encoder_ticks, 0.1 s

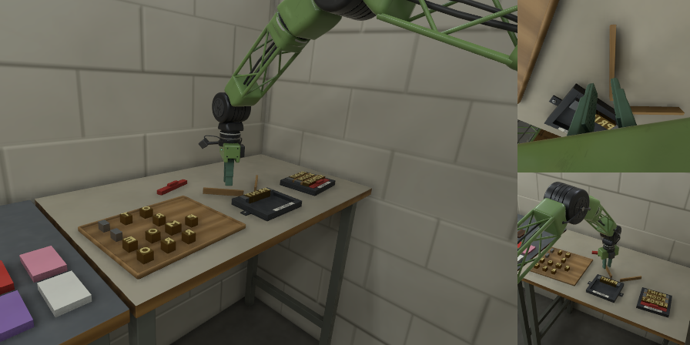R joints 7 66 67 0 47 -63, 1065 -130 43, -1 0 -100, 83 -56 -1, 24. Torso joints 816. Base. Camera 370 531 395, 62 -72 -30, -74 -67 8
2132,2803,2814,2045,2580,1331,24,816,0,0,2048

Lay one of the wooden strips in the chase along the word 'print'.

2131,2822,2771,2043,2600,1430,24,816,0,0,2048
